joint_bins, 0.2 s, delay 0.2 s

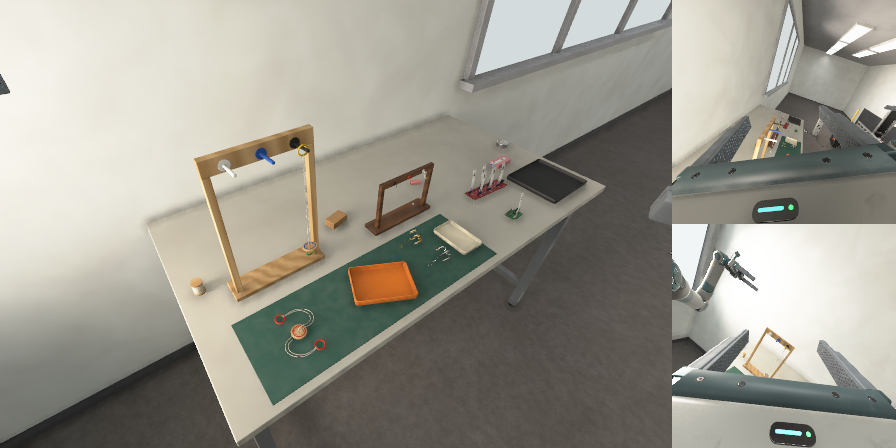R joints 53 36 16 144 -76 82 -1, 400 -163 655, 38 92 -8, 86 -32 39, 128. L joints 14 54 64 126 -74 87 24, 411 489 635, 85 -51 -7, -44 -79 43, 128. Torso joints 824. Camera 135 22 757, 72 19 -67, 25 -97 0

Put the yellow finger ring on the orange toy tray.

147 119 89 124 100 140 150 231 128 128 128 128 128 128 128 255 128
